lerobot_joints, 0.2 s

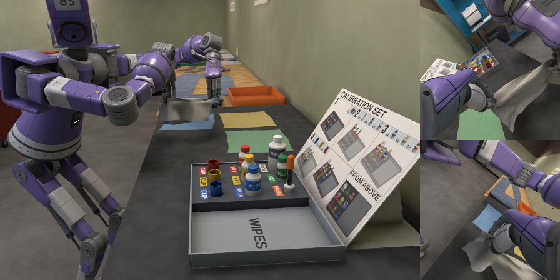R joints 106 4 -64 101 91 -82 -18, 358 162 178, 0 0 -100, -35 94 -1, 0, tips 20 49 120, 19 61 124, 4 43 124, -13 49 121. L joints 115 59 -69 92 110 -77 -37, 529 224 192, 0 0 -100, -35 94 0, 0, tips 15 -46 123, 22 -50 126, 3 -45 124, -12 -47 122. Torso joints 388. Base. Camera 914 -978 480, -29 89 -36, 95 30 -3
{"right_j1.pos": 105.8, "right_j2.pos": 4.2, "right_j3.pos": -63.6, "right_j4.pos": 100.5, "right_j5.pos": 91.4, "right_j6.pos": -81.9, "right_j7.pos": -17.6, "right_grip.pos": 0, "right_thumb_x.pos": 19.5, "right_thumb_y.pos": 48.9, "right_thumb_z.pos": 120.0, "right_index_x.pos": 19.5, "right_index_y.pos": 60.8, "right_index_z.pos": 124.0, "right_middle_x.pos": 4.4, "right_middle_y.pos": 43.2, "right_middle_z.pos": 123.6, "right_ring_x.pos": -12.9, "right_ring_y.pos": 48.6, "right_ring_z.pos": 121.1, "left_j1.pos": 114.8, "left_j2.pos": 59.2, "left_j3.pos": -69.0, "left_j4.pos": 91.6, "left_j5.pos": 110.3, "left_j6.pos": -77.3, "left_j7.pos": -37.2, "left_grip.pos": 0, "left_thumb_x.pos": 15.0, "left_thumb_y.pos": -46.4, "left_thumb_z.pos": 123.1, "left_index_x.pos": 22.1, "left_index_y.pos": -50.1, "left_index_z.pos": 125.6, "left_middle_x.pos": 3.4, "left_middle_y.pos": -45.4, "left_middle_z.pos": 124.4, "left_ring_x.pos": -12.4, "left_ring_y.pos": -46.6, "left_ring_z.pos": 121.8, "t1.pos": 387.7, "forward.pos": 0.0, "left.pos": 0.0, "turn_left.pos": 0.0}

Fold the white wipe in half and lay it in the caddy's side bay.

{"right_j1.pos": 106.3, "right_j2.pos": 5.0, "right_j3.pos": -62.7, "right_j4.pos": 100.3, "right_j5.pos": 92.4, "right_j6.pos": -82.7, "right_j7.pos": -18.2, "right_grip.pos": 0, "right_thumb_x.pos": 21.0, "right_thumb_y.pos": 75.4, "right_thumb_z.pos": 102.9, "right_index_x.pos": 19.8, "right_index_y.pos": 41.0, "right_index_z.pos": 115.8, "right_middle_x.pos": 5.3, "right_middle_y.pos": 33.6, "right_middle_z.pos": 118.0, "right_ring_x.pos": -12.9, "right_ring_y.pos": 48.5, "right_ring_z.pos": 121.1, "left_j1.pos": 115.6, "left_j2.pos": 57.8, "left_j3.pos": -68.9, "left_j4.pos": 90.6, "left_j5.pos": 110.0, "left_j6.pos": -77.8, "left_j7.pos": -36.5, "left_grip.pos": 0, "left_thumb_x.pos": 21.1, "left_thumb_y.pos": -83.3, "left_thumb_z.pos": 99.2, "left_index_x.pos": 17.5, "left_index_y.pos": -22.9, "left_index_z.pos": 110.9, "left_middle_x.pos": 5.7, "left_middle_y.pos": -34.9, "left_middle_z.pos": 117.9, "left_ring_x.pos": -12.4, "left_ring_y.pos": -46.5, "left_ring_z.pos": 121.8, "t1.pos": 387.8, "forward.pos": 0.0, "left.pos": 0.1, "turn_left.pos": 0.0}
